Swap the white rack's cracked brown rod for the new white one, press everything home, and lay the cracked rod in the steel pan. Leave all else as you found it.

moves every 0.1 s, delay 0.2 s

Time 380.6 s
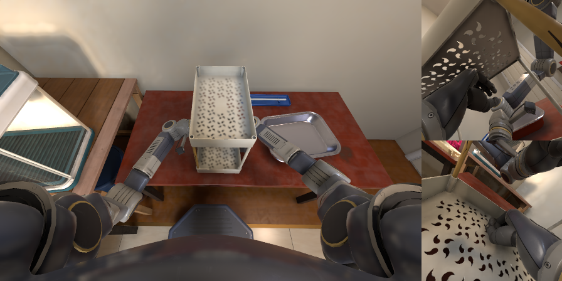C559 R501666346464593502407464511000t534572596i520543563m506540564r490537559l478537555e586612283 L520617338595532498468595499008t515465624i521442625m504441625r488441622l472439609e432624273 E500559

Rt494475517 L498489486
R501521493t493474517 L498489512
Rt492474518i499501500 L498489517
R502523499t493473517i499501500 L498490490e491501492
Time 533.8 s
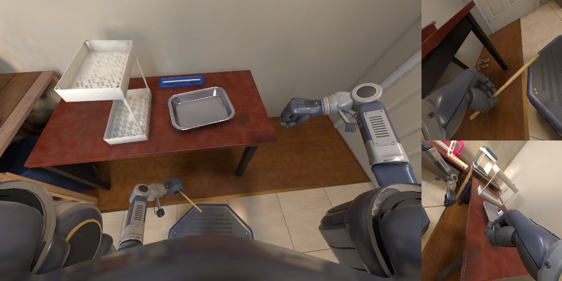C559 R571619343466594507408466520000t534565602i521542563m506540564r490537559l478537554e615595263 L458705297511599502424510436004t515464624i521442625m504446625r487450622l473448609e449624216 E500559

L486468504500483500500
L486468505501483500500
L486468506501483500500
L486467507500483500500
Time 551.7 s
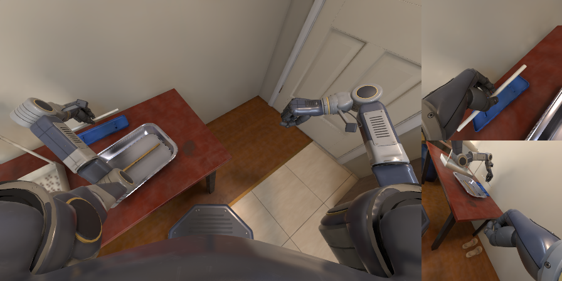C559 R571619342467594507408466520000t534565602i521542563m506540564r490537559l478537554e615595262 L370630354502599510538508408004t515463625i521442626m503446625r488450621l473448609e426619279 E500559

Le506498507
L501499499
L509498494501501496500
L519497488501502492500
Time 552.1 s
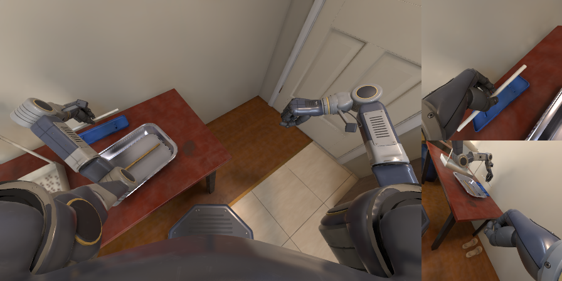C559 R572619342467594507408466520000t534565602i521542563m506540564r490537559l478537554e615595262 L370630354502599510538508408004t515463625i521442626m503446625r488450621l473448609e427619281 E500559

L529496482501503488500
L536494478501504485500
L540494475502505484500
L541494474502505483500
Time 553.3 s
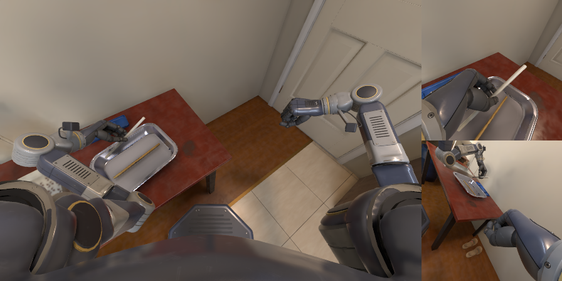C559 R571619342466594507408466520000t534565602i521542563m506540564r490537559l478537554e615595262 L421623326566575511520496402004t515463625i521442626m503446625r488450621l473448609e443629261 E500559

L542496475502505482500
L543496475502505482500
L542496475502505483500
L542496475502506483500
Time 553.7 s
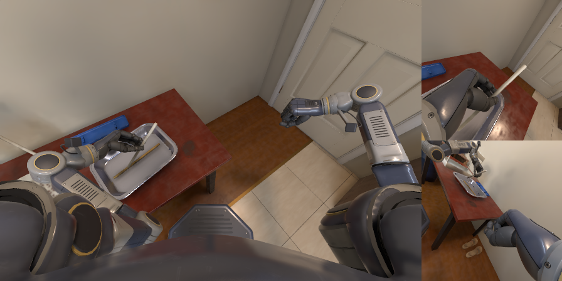C559 R571619342466594507408466520000t534565602i521542563m506540564r490537559l478537554e615595262 L441620315583555507512494401004t515463625i521442626m503446625r488450621l473448609e452631244 E500559

L542496475502506482500
L542496476502505482500
L542496476502505483500
L543497475502505483500e511478452
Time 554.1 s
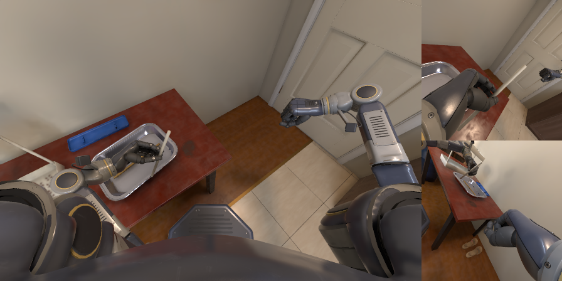C559 R571619342466594507408466520000t534565602i521542563m506540564r490537559l478537554e615595263 L460618305595532501502496400004t515463625i521442626m503446625r488450621l473448609e459626223 E500559

L542497476502504483500
L538497478501504484500e506476463
L530497483501503488500e502481474
L521498487501503492500
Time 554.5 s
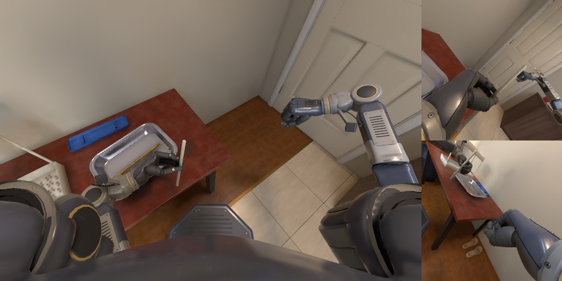C559 R571619343466594507408466520000t534565602i521542563m506540564r490537559l478537554e615595263 L479615295600508495495498400004t515463625i521442626m503446625r488450621l473448609e463616204 E500559

L510499493501502495500
hold
L499500499500500500500
hold
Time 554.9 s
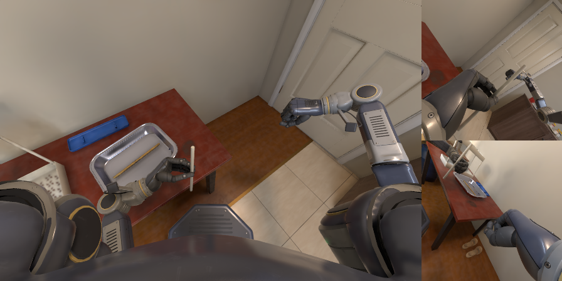C559 R571619343466594507408466520000t534565602i521542563m506540564r490537559l478537554e615595263 L485614291600500492492500400004t515463625i521442626m503446625r488450621l473448609e464613200 E500559

hold
Le494499497
Le489498495
hold
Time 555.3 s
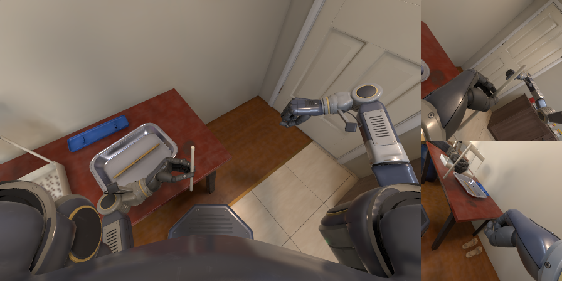C559 R571619343466594507408466520000t534565602i521542563m506540564r490537559l478537554e615595263 L484614291600500492492500400004t515463625i521442626m503446625r488450621l473448609e463612199 E500559

hold
hold
B500501501
B498504508
B496510519
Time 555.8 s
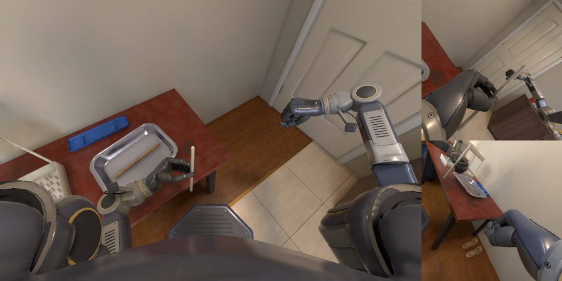C559 R571619343466594507408466520000t534565602i521542563m506540564r490537559l478537554e615595263 L484615291600500492492500400004t515463625i521442626m503446625r488450621l473448609e461612198 E500559

B493517533
B491523545
B488528555
B486532563
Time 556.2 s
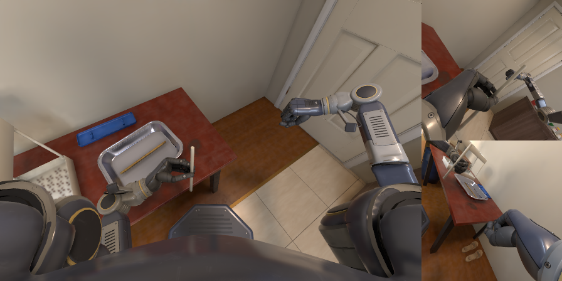C559 R571619342466594507408465520000t534565602i521542563m506540564r490537559l478537554e612595264 L484615291600500492492500400004t515463625i521442626m503446625r488450621l473448609e459612197 E500559

B484536569
B483537573
B483538575
B484537574
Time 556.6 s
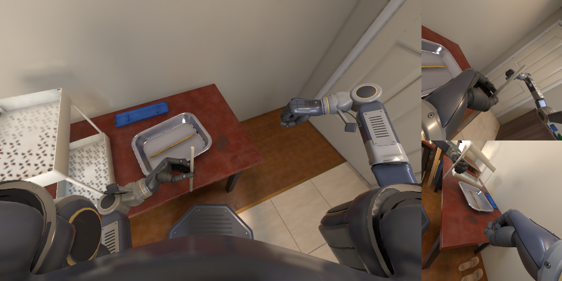C559 R571619342466594507408466520000t534565602i521542563m506540564r490537559l478537554e611595265 L484615291600500492492500400004t515463625i521442626m503446625r488450621l473448609e460612196 E500559

B484536570
B485533565
B488529557
B490523547
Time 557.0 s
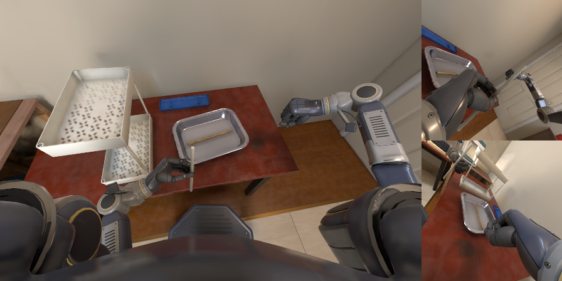C559 R571619342467594507408466520000t534565602i521542563m506540564r490537559l478537554e612595264 L485615291600500492492500400004t515463625i521442626m503446625r488450621l473448609e460612196 E500559

B493518535
B495512523
B498506510
B500506502
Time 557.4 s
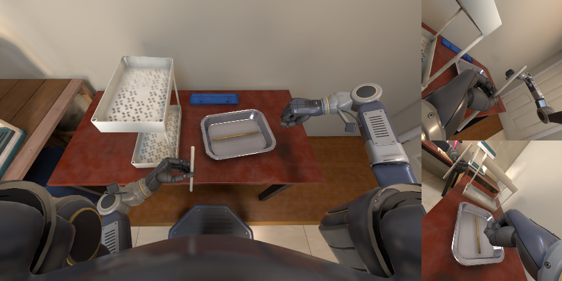C559 R572619343467594507408466520000t534565602i521542563m506540564r490537559l478537554e615595264 L485615291600500492492500400004t515463625i521442626m503446625r488450621l473448609e461612198 E500559

B501515499
B501528499
B501540500
B502549500
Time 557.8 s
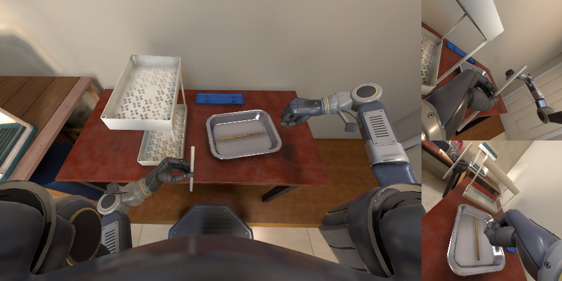C559 R571620343466594507409465520000t534565602i521542563m506540564r490537559l478537554e611595263 L484615291600501492492500400004t515463625i521442626m503446625r488450621l473448609e457612199 E500559

B502556500
B502561500
B502564500
B503564500
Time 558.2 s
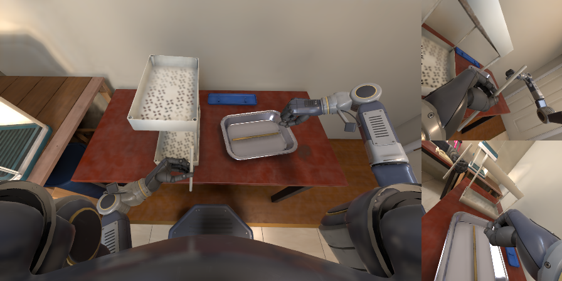C559 R571619343466594507408466520000t534565602i521542563m506540564r490537559l478537554e611595263 L484615291600500492492500400004t515463625i521442626m503446625r488450621l473448609e457612199 E500559

B502562500
B502557500
B502550500
B502541500
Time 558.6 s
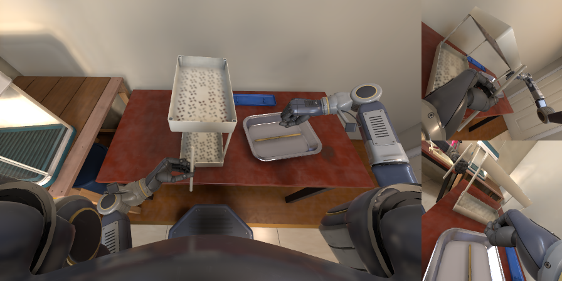C559 R572619343467594507408466520000t534565602i521542563m506540564r490537559l478537554e612595263 L485615291600500492492500400004t515463625i521442626m503446625r488450621l473448609e459612198 E500559

B501531500
B501519500
hold
hold
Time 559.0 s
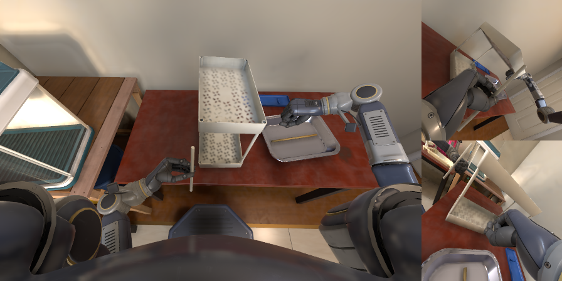C559 R572619343467594507408466520000t534565602i521542563m506540564r490537559l478537554e615595263 L485615291600500492492500400004t515463625i521442626m503446625r488450621l473448609e462612198 E500559

R501502500 B500500500
R492507502500499500500 L499500502501500500500
R480515505500497500500 L496500504502500499500
R472524508500495500500 L496500506502500499500
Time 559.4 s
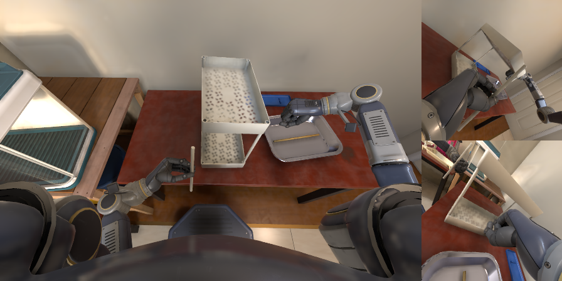C559 R571620343466594507408465520000t534565602i521542563m506540564r490537559l478537554e613596264 L484615291600500492492500400004t515463625i521442626m503446625r488450621l473448609e460613199 E500559

R467530510500494500500 L498500508502500499500
R464533510501494500500e486509518 L497500510503500498500
R462532510501495500500 L496500510504499498500
R458528509501496499500 L496500511504499498500
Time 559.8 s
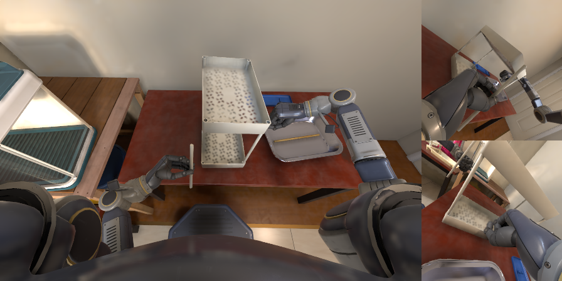C559 R559631347466594504407465513000t534565602i521542563m506540564r490537559l478537554e608600271 L484615295600499492492503400004t515463625i521442626m503446625r488450621l473448609e460616203 E500559

R455523507501496499500 L496501513504500498500
R452516504e484507515 L496501515505500498500
R449510501500499500500e485506513 L495500516505500498500
R449506499e485506512 L495500515505499498500
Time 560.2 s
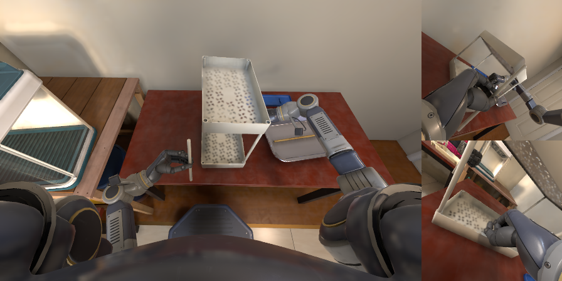C559 R540643350466594502406466507000t534565602i521542563m506540564r490537559l478537554e601604278 L482615300600496492492510401004t515463625i521442626m503446625r488450621l473448609e458620209 E500559

R449505499e484505513 L496501515505499498500
R449505499e482505514 L497500514504499498500
R450507499e481505514 L499500513504500498500
R460514499e481506510 L502500511503500499500
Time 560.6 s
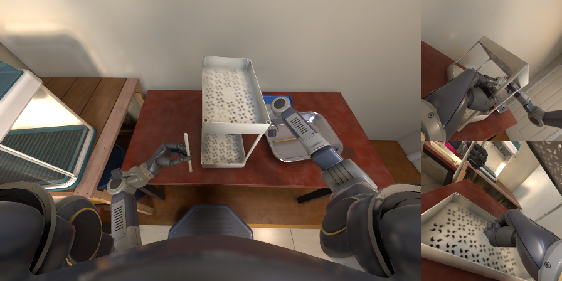C559 R518647350466594502406466506000t534565602i521542563m506540564r490537559l478537554e594606284 L480615308600494492494518402004t515463625i521442626m503446625r488450621l473448609e457624216 E500559

R473523499e482507505 L504500508502500499500
R486528499e486508501 L506500505
R495528499 L507500504
R500524500 L508499503
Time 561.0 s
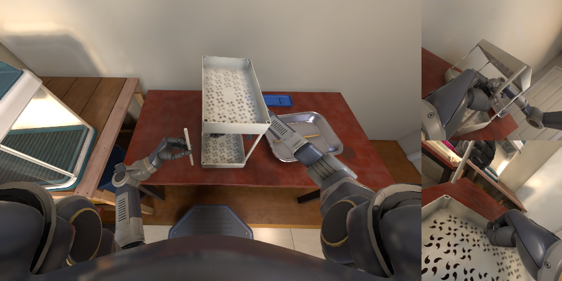C559 R503655350466594502406466506000t534565602i521542563m506540564r490537559l478537554e586609287 L482616312599492492494521403004t515463625i521442626m503446625r488450621l473448609e456625219 E500559

R501519500 L507499502
R501514499 L505500501
R501510499 L504500501
R501507499
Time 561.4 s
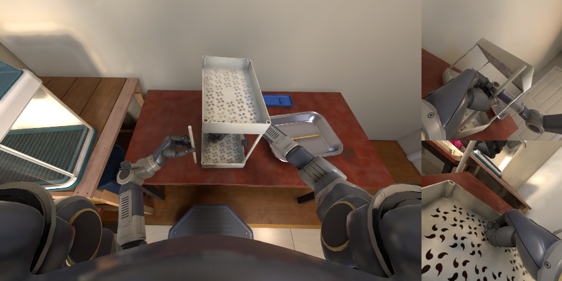C559 R502665350466594502406466506000t534565602i521542563m506540564r490537559l478537554e583611287 L485615314599492492494521403004t515463625i521442626m503446625r488450621l473448609e455625219 E500559

L501500500
Rt500498503
Rt499497503
Rt499496504
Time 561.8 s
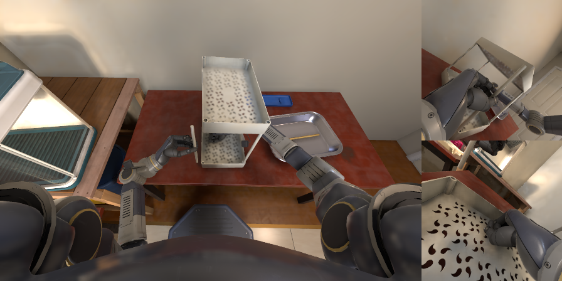C559 R503665351466594502406466507000t535567600i521542563m506540564r490537559l478537554e582611287 L486616314599492492494521403004t515463625i521442626m503446625r488450621l473448609e455625220 E500559

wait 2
Rt499495504
Rt499495505 L502501500501500500500
L506505500502500499500
Rt498495505 L509508500502500498500
Rt498494505 L510509500502500498500
L507506500502500499500
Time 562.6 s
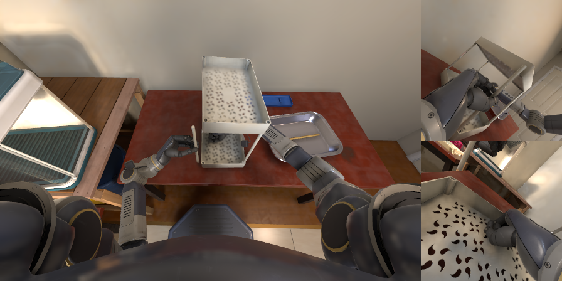C559 R502665351466594502406466507000t535567601i521542563m506540564r490537559l478537554e582611287 L487617314599491492494523403004t515463625i521442626m503446625r488450621l473448609e454626219 E500559

L503502500
Rt498494505
hold
Rt498493505
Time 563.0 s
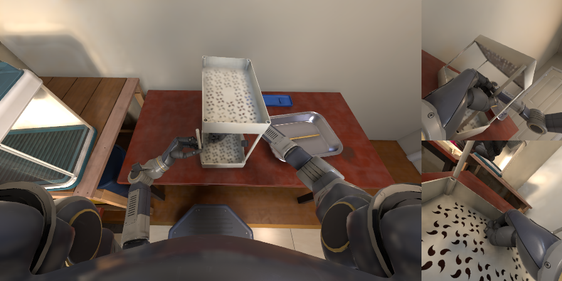C559 R502665351466594502406466507000t534566601i521542563m506540564r490537559l478537554e582611287 L490619315599490492494525403004t515463625i521442626m503446625r488450621l473448609e454626220 E500559

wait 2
Rt498493506
hold
L501502500500500499500
Rt498493506 L502503500500500498500
L501503500
L500503499
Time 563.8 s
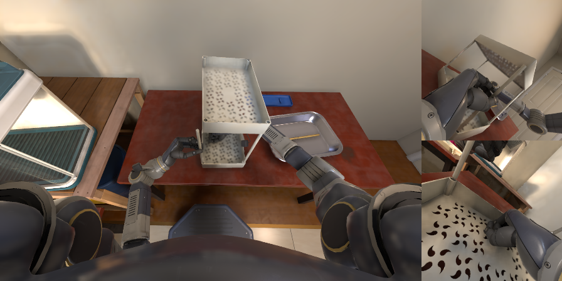C559 R502665351466594502406466507000t534566601i521542563m506540564r490537559l478537554e582611287 L490620315599489492495525403004t515463625i521442626m503446625r488450621l473448609e454626220 E500559

L500504499
L500504500
L500503500
Rt498492506
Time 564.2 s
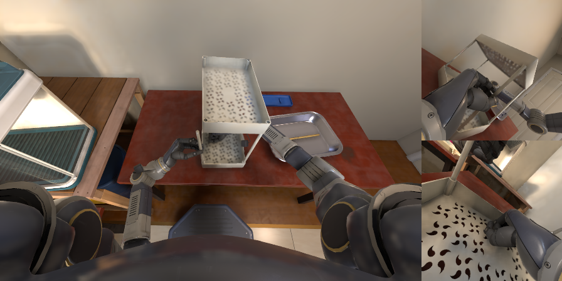C559 R502665351466594502406466507000t534566601i521542563m506540564r490537559l478537554e582611287 L490621315599488492495525403004t515463625i521442626m503446625r488450621l473448609e454626220 E500559

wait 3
Rt498492507
hold
L500500500
hold
hold
L500502500
Rt498493506 L501503500500500501500
L502502500500500503500
